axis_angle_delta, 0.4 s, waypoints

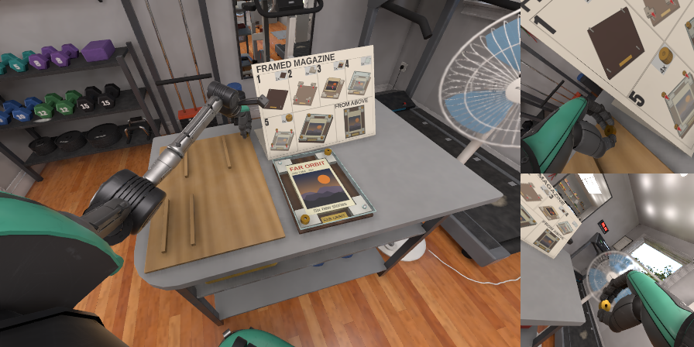R 527 -291 997, 60 -13 -79, 79 19 58, 14, tips 16 31 124, 23 59 124, 7 62 125, -10 43 56, -22 42 51. L 661 369 856, 1 -1 -100, -96 -28 -1, 14, tips 15 -34 124, 24 -62 125, 6 -63 125, -10 -40 59, -21 -39 53. Base. Head 25 40. Camera 128 36 1301, 61 32 -72, 42 -90 -5

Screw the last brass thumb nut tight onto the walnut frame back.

right position: -0.1 3.2 -1.7; rotation: -0.47 0.42 0.78 17.5; gripper: 0.0; thumb: 0.1 1.5 -0.5; index: -0.1 -0.7 -0.2; middle: -0.1 -0.8 -0.3; ring: 0.0 0.0 0.0; little: 0.1 -0.1 0.1
left position: -2.3 -0.7 1.8; rotation: -0.01 0.01 1.00 7.4; gripper: 0.0; thumb: 0.1 -1.5 -0.5; index: -0.1 0.7 -0.2; middle: 0.0 0.7 -0.3; ring: -0.1 -0.1 -0.2; little: 0.0 -0.1 -0.2
base: 0.0 0.0 0.0
